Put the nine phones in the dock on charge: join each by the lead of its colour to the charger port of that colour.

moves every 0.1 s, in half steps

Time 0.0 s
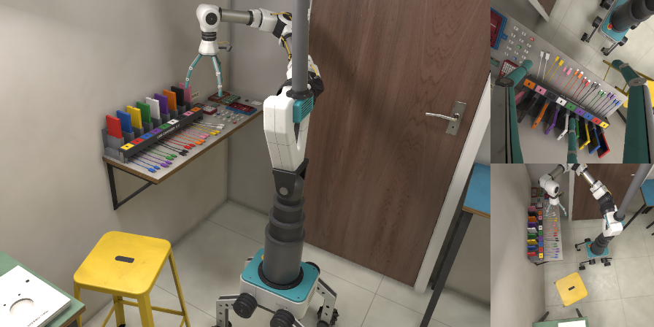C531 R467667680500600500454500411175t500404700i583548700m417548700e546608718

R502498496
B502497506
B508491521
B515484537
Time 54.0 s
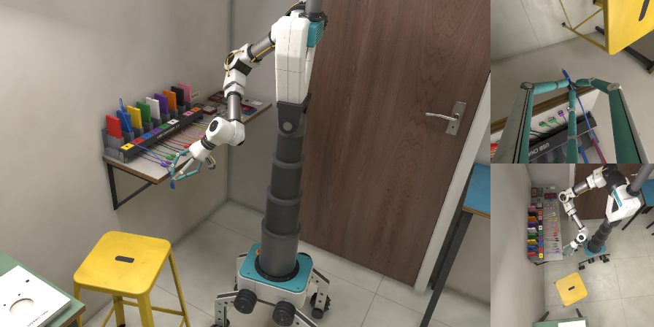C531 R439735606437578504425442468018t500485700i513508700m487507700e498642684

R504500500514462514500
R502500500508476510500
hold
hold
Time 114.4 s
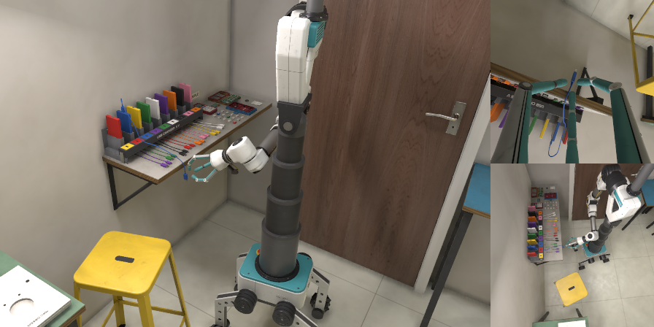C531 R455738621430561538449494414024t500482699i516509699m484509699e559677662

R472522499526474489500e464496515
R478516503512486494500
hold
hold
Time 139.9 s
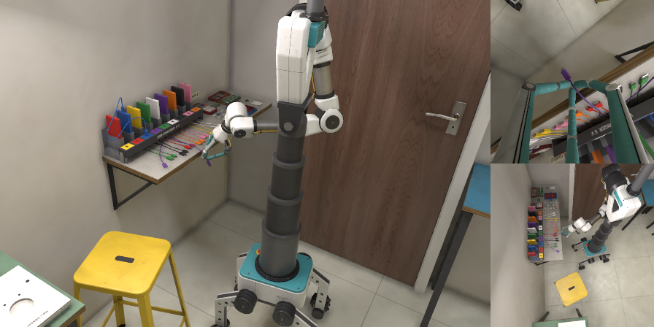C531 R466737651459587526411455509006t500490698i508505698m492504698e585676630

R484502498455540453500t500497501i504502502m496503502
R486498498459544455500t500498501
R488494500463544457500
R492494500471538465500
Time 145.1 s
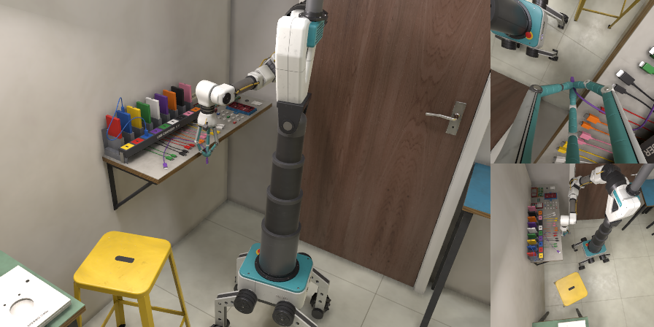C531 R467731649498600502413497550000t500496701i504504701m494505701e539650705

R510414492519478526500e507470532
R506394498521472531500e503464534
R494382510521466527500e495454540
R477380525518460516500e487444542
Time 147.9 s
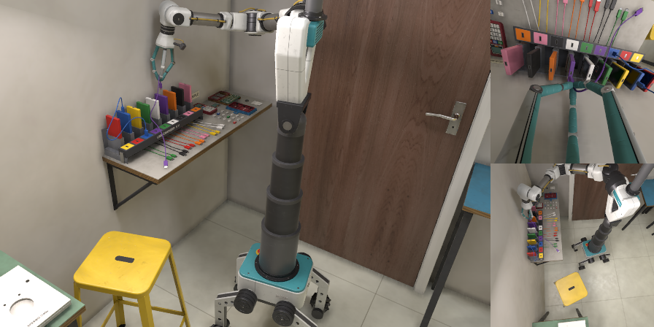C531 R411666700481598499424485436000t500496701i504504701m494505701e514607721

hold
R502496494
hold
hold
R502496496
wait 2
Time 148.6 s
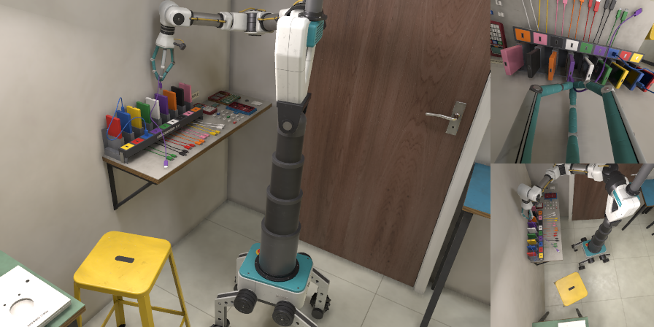C531 R411666700481598499424485436000t500496701i504504701m494505701e514607721

R504496496502510502500
R504496492502524502500
R506498490502540504500
R506498486502554506500
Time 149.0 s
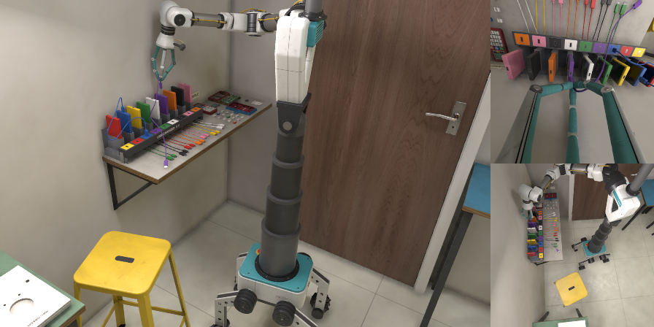C531 R412666699480598502418484445000t500496701i504504701m494505701e514608721

R508498486502564508500
R506496484502572508500
R504500488500574508500
R500504492498576506500
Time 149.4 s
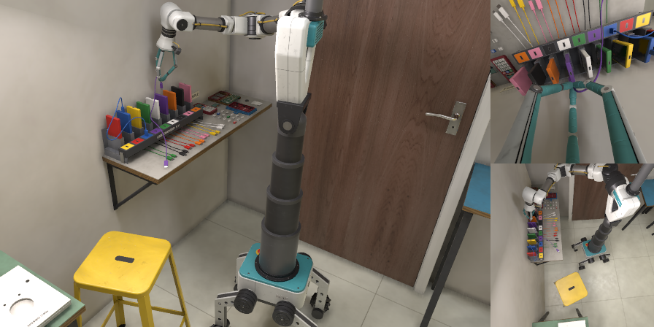C531 R413666698478597511404481481000t500496701i504504701m494505701e514611720

R496506496494576506500
R494506498492572504500e480512484
R494508500492564504500
R494508500494552504500
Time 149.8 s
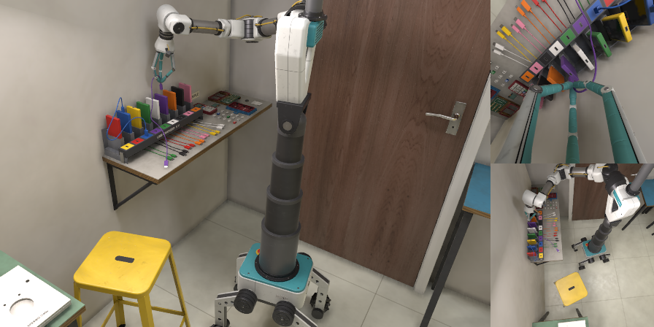C531 R412668698482597516405478522000t500496701i504504701m494505701e510614716

R496516500496536502500
R500520498498522502500
R500516496
R502508498
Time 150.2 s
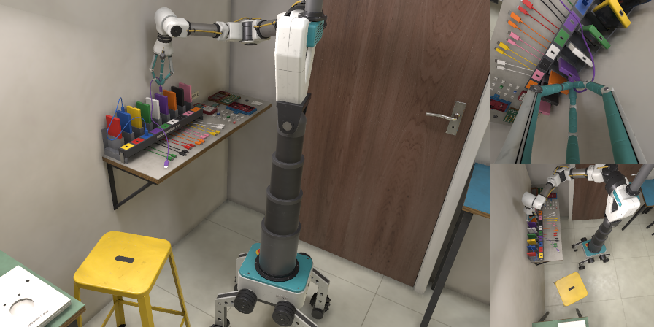C531 R411671699483597517410478538000t500496701i504504701m494505701e509616715

R502502498500500500500
hold
hold
hold
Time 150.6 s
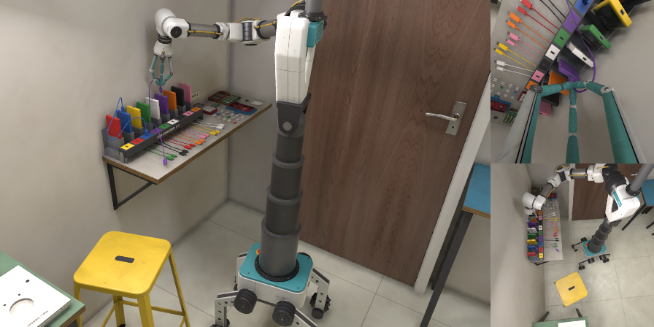C531 R411672699483597517410478539000t500496701i504504701m494505701e509616715

hold
hold
hold
hold
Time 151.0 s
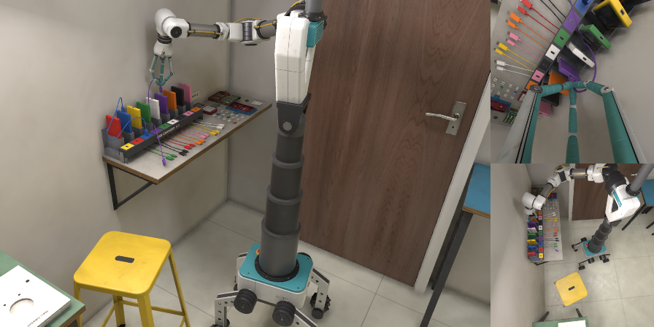C531 R411672699483597517410478538000t500496701i504504701m494505701e509616715

hold
hold
hold
R500498498496504500500t500524489i473483485m529481484
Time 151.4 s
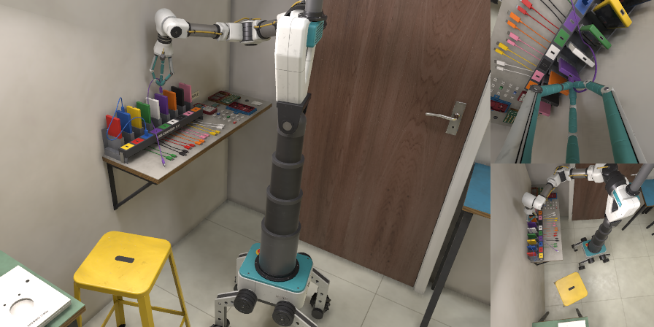C531 R411672699483597517410478538000t500496701i504504701m494505701e509616715

R498502500494506500500t500522490i475484487m527483486
R498504500t500520491i477485488m525484487
R500506500t500519492i478486489m524484488
R502506498i479487489m523485489
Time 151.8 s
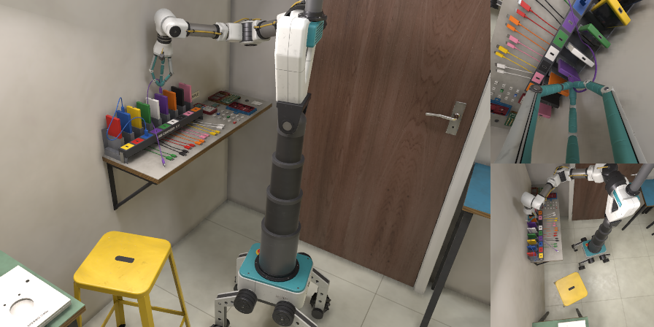C531 R411672699484598515411479541000t500496701i504504701m494505701e509616715

R502506498498500500500t500518493i479487490
R500502500492500496500i480487490m522485490
R496500502486498492500m522486490
R492500506486490492500
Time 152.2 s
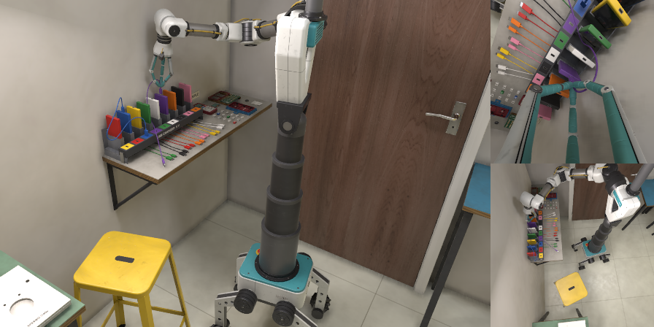C531 R411673699486598511411483542000t500496701i504504701m494505701e509616714

R488500506492484494500t500517493m521486490
R494500502496488498500i481488491
R502500496500500500500
R512500490500518500500
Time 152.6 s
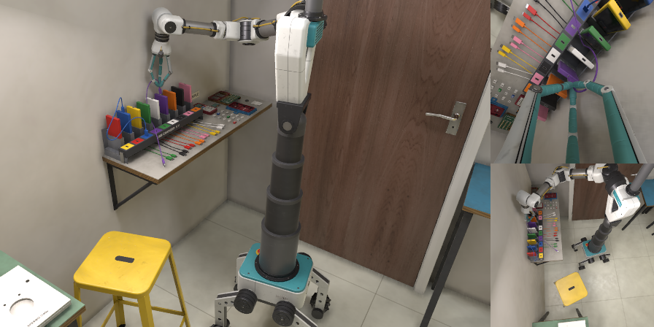C531 R410673700488599506408486537000t500496701i504504701m494505701e507615714

R520500484500528500500
R514500488
R506502494502506500500
R498502500502494500500
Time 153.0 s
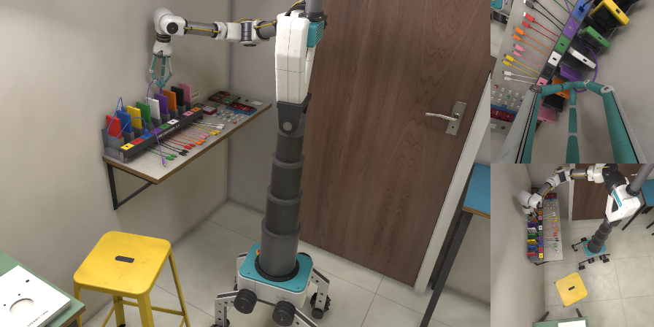C531 R412673699488599508413486547000t500496701i504504701m494505701e508617714

R494502502500488500500
hold
hold
hold
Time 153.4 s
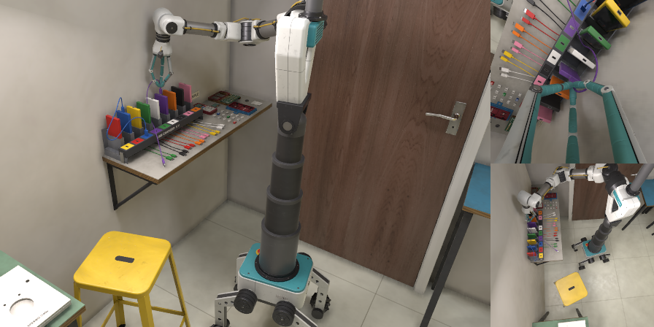C531 R411673700488599507411486543000t500496701i504504701m494505701e508616714

hold
R502504496
R502508496
R502510496
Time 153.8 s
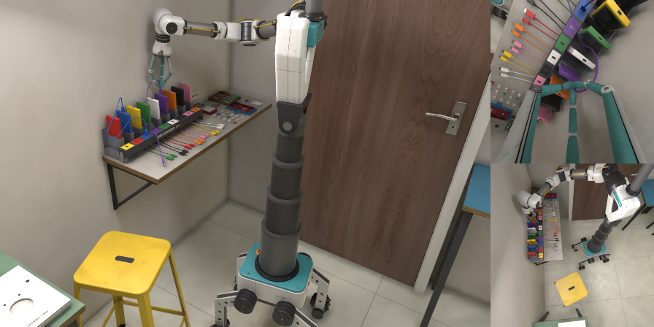C531 R411674699488599507411486543000t500496701i504504701m494505701e508616714

R502512496
R502514498
R502516498
R502518498
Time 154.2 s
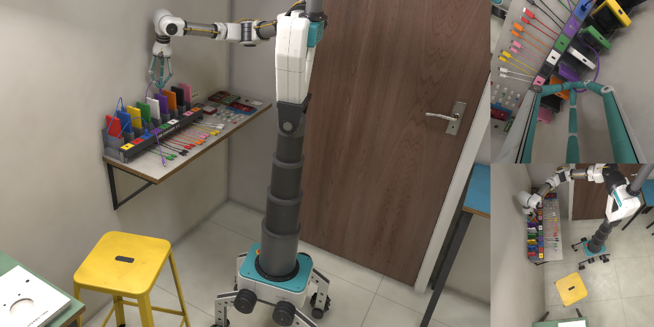C531 R411675700487599507411486543000t500496700i504504701m494506701e508617714

R502520496
R502520496
R502518496
hold
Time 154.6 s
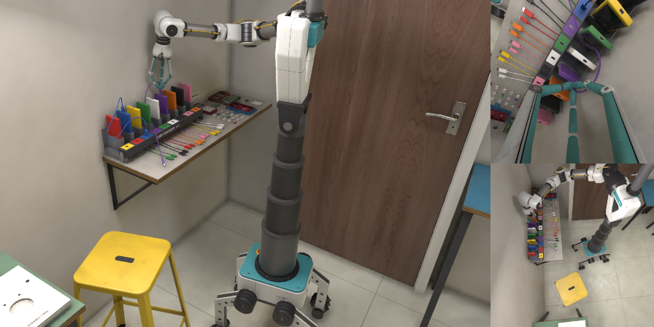C531 R411676699487599507411485543000t500497700i504504700m494506701e508617714

hold
hold
hold
R502508498
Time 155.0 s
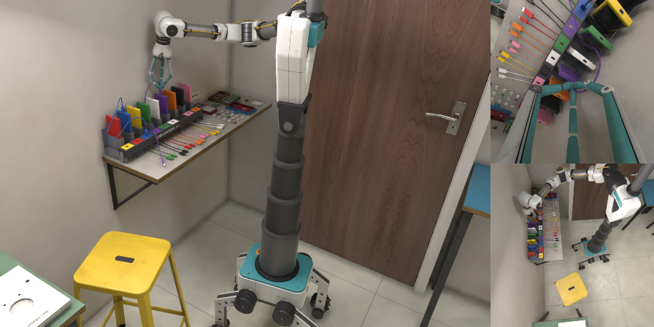C531 R411676699487599507411485543000t500497700i504504700m494506701e508617714

R502500498t500516494m520486491
R502492498t500509496i488491494m514490494
R502488498t500497498i501499497m502497497
R502490498t500488499i509504499m493502499
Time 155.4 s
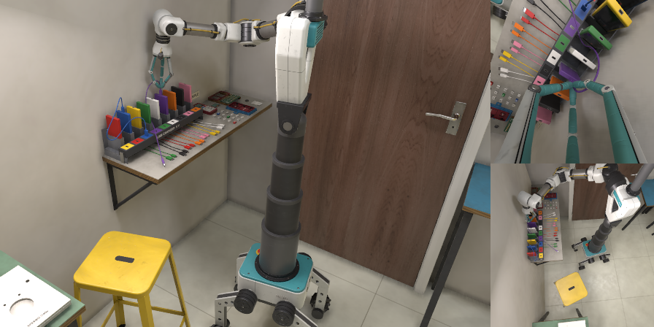C531 R411675700488599507411486543000t500495700i505503700m494505700e508617714

Rt500487499i510505499m491503499
Rt500491501i509506501m491504500
Ri504503500m496502500
Ri501501500m500501500
Ri499500500m501500500
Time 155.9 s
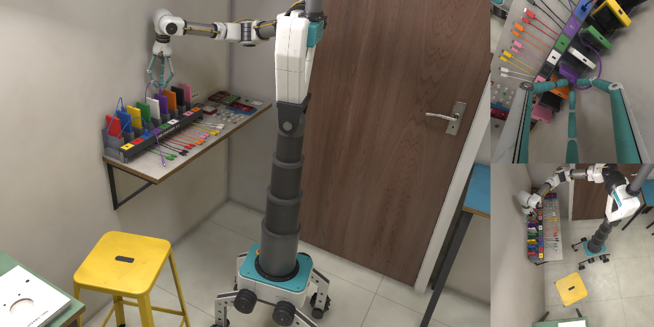C531 R411674700488599507411486543022t500483700i515509699m485509699e508617714

R504486494t500499500i500500501m500500501
R510470492m499500500e502484508
R518452488
R530442485
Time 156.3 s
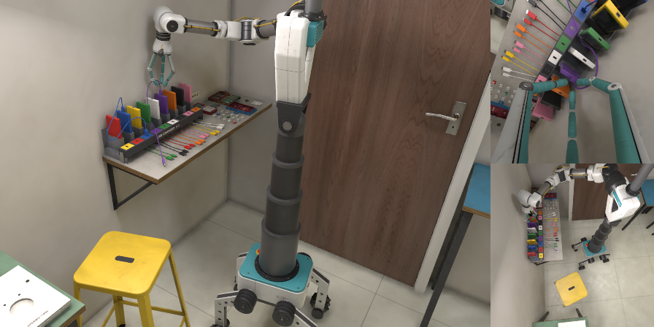C531 R412671699488599507411486543022t500482700i515509700m485509699e509615715

R541442467498496500500t500506500i494497499m504498500
R549450445494488498500
R548466417490478496500t500506499m504498500
R538484397484470494500t500506500i496497500m504498500
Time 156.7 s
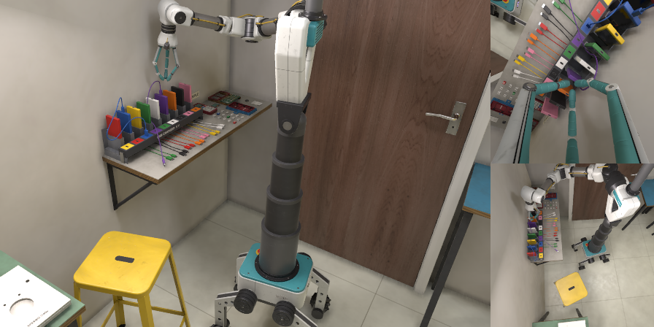C531 R419662691488599504408488538012t500488700i510506699m489507699e511613717

R529500385480462492500t500505500i496498500m504498500
R523510379478458491500t500504500i496498500m504498500
R521512376476456491500t500505500i496498500m504497500
R519514374476456493500i496498500m504497500e477516477
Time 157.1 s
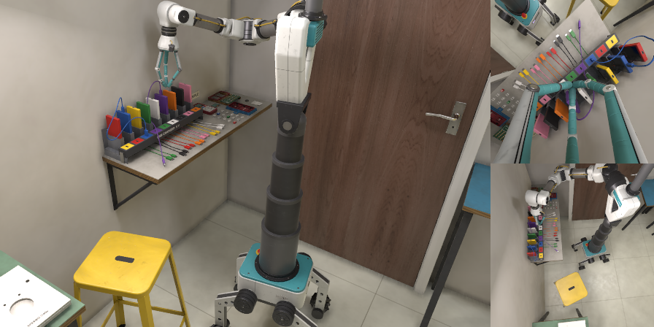C531 R423663673492599492402494520002t500493699i506504699m493505699e509616714

R519514376476458493500i496497500m504497500
R517514376476458493500t500503499i496497499m503498499
R517514374476458491500t500507498i493495497m507496497
R517518376476456491500
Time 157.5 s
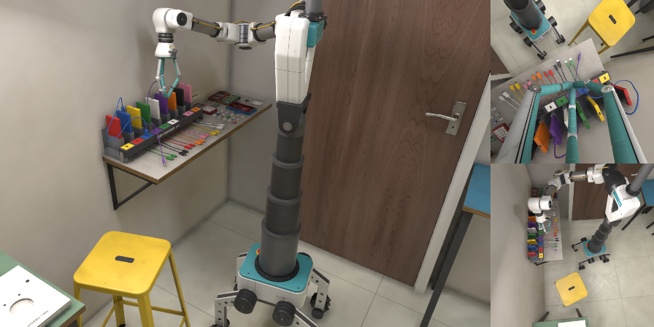C531 R426666649501597476400499492000t500495700i505503700m494503700e503619709

R515528378476458493500
R511542382478458493500
R502564400480464494500
R494586424484472496500
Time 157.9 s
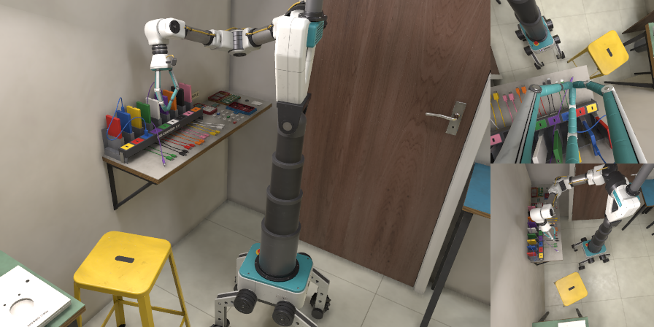C531 R429672629513593465405501468000t500496700i505504700m495504700e497625700

R485606456490482498500i493495497
R480618484
R478620501t500504498i495497498m505497498
R478622511t500497499i501500499m499500499
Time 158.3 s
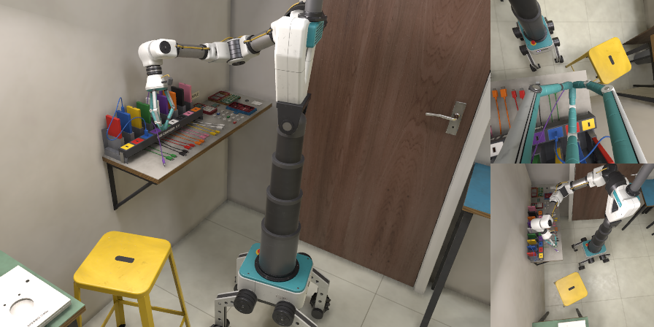C531 R426691624517591462408501461000t500496700i505504700m495504700e495632692

R478620511500500502500t500489499i508504499m493504499
R482614512t500487500i510505500m491505500
R486600508i509505500
R490578506t500497500i504502500
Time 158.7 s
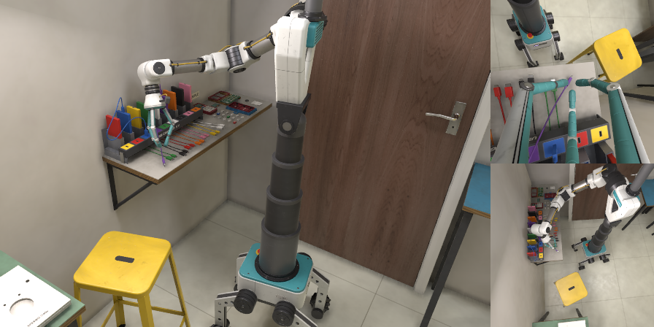C531 R422711626518591461408501461020t500483700i514508700m486508700e495638687

R492552504
R498528500
hold
hold
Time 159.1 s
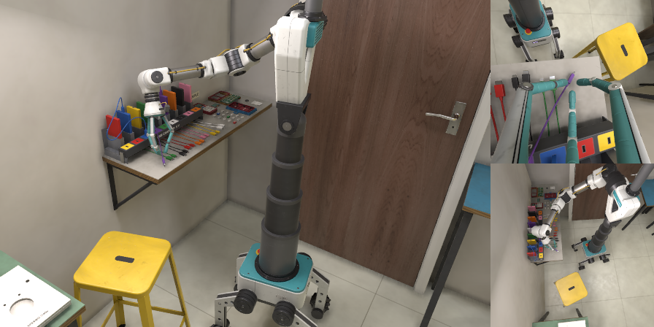C531 R421718627517591462408501461022t500483699i515509700m486508700e495640684

hold
hold
hold
R506512494498502502500
R510526490494506506500e520512510
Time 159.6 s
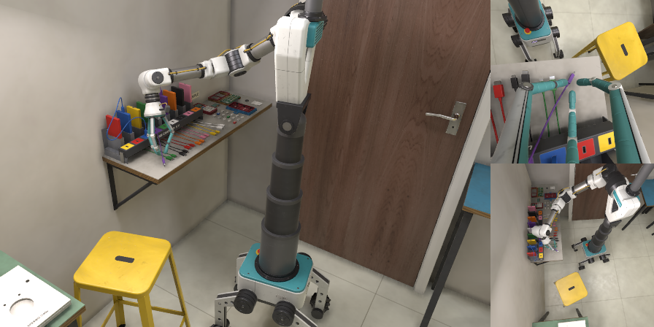C531 R421719626516591461408500461022t500483699i515509700m486508700e496640684

R512534488494506506500
R512534488494506506500
R508530486496504504500
R506526486
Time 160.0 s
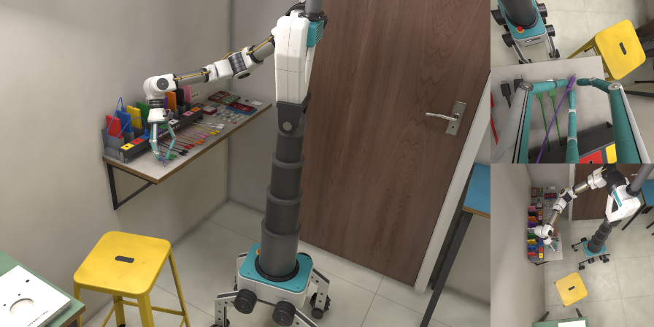C531 R423724625512590458407496464022t500483699i515509700m486508700e499643685

R504516488
hold
hold
Rt500503500i497498500m503498500
Rt500505500i496497500m504497500
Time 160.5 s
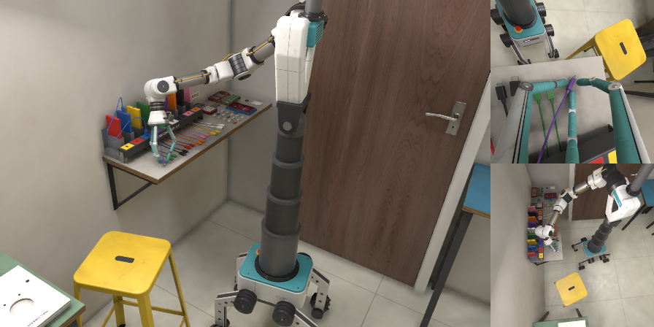C531 R423727624512590457407495465020t500483699i514508700m486508700e500644685

Rt500505500i496497500m504497500
Rt500505500i495497500m505497500
Rt500500499i495497500m505497500
Rt500505498i495497498m505497498
